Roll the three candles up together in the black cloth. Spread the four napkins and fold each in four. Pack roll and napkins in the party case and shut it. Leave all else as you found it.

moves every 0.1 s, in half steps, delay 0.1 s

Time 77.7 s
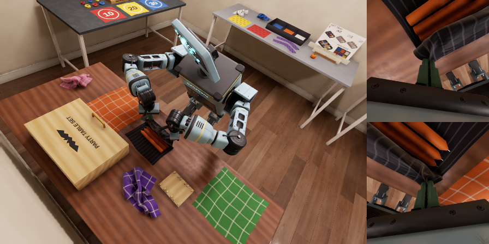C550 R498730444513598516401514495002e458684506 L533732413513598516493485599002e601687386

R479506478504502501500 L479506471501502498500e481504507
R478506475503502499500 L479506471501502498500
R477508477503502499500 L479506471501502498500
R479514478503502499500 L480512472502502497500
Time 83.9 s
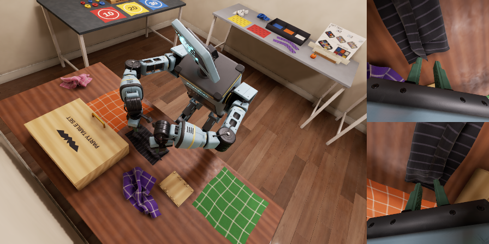C550 R481732425507600507479509403026e463686497 L517733392506600507596492527026e590689390

R500488507496530507500 L509488501493468503500
R500488507496530507500 L509488501492468504500e520484492
R500488507496532507500 L508488503492470504500
R500490507496530507500 L509488501493472503500
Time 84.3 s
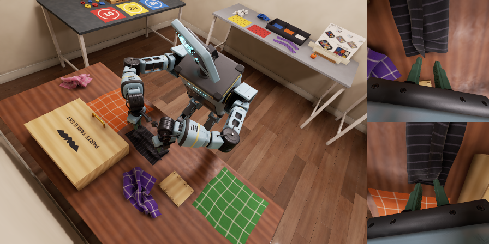C550 R481729427503600503459504409026e461685499 L519731392502600503588497547026e593687389

R500492507497522505500 L504492501496476502500
R499494504498516503500 L503494499497484501500
R499496502 L503498499499492502500
hold
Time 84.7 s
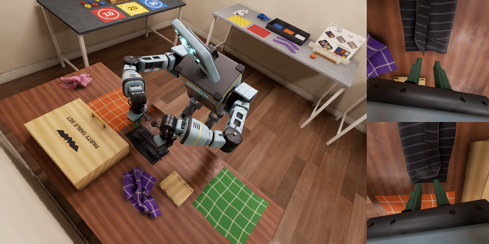C550 R481728428500600501445501416026e460684501 L520729392501600500580500560026e595685388

R500500500500500500500 L500500500500500500500
hold
R500500500500500500520 L499500502500500500520
R502502501500506500500e500494500 L501502503500494500500
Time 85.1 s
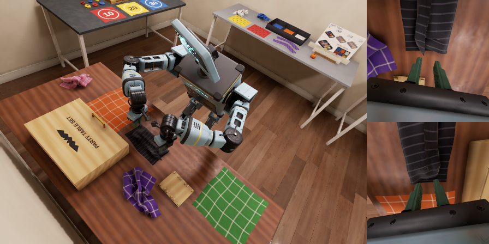C550 R481728428500600501445501416035e460684501 L520729392500600500580500560031e596685388

R503502499500516500500e499494504 L501502503500484500500
R504502501500526500500 L499502504500476500500
R504504501500532500500 L498504506500470500500
R504508501500534500500 L497508508501466498500
